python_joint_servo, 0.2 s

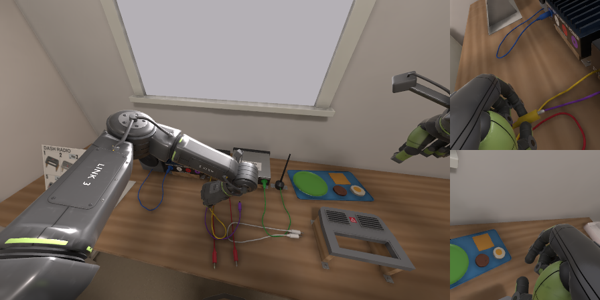R joints 136 65 -110 117 -107 95 -88, 462 -343 1034, 17 4 -99, 71 -70 9, 10, tips 17 29 107, 17 65 108, 6 43 74, -10 40 66, -22 39 59. L joints 99 14 -116 104 -95 101 9, 432 119 772, 22 -1 -98, 11 -99 3, 0, tips 18 -36 105, 19 -56 107, 7 -45 63, -10 -43 56, -22 -42 51. Torso joints 288. Base. Head 11 38. Camera 107 15 1270, 77 15 -61, 19 -98 0
right.servo_j([2.370, 1.132, -1.923, 2.041, -1.864, 1.664, -1.543])
right.gripper.move(0.010)
right.move_thumb(0.017, 0.029, 0.107)
right.move_index(0.017, 0.065, 0.108)
right.move_middle(0.006, 0.043, 0.074)
right.move_ring(-0.010, 0.040, 0.066)
right.move_little(-0.022, 0.039, 0.059)
left.servo_j([1.732, 0.246, -2.033, 1.808, -1.655, 1.756, 0.150])
left.gripper.move(0.000)
left.move_thumb(0.018, -0.036, 0.105)
left.move_index(0.019, -0.056, 0.107)
left.move_middle(0.007, -0.045, 0.063)
left.move_ring(-0.010, -0.043, 0.056)
left.move_little(-0.022, -0.042, 0.051)
torso.move(0.288)
base.move(0.000, 0.000, 0.000)
head.move(0.196, 0.661)

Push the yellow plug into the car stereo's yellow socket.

right.servo_j([2.370, 1.132, -1.923, 2.042, -1.864, 1.663, -1.542])
right.move_index(0.017, 0.064, 0.108)
right.move_middle(0.006, 0.043, 0.073)
right.move_little(-0.021, 0.039, 0.059)
left.servo_j([1.699, 0.144, -2.021, 1.676, -1.686, 1.736, 0.089])
left.move_thumb(0.021, -0.056, 0.092)
left.move_index(0.023, -0.037, 0.093)
left.move_middle(0.007, -0.044, 0.063)
left.move_ring(-0.010, -0.042, 0.056)
left.move_little(-0.021, -0.041, 0.051)
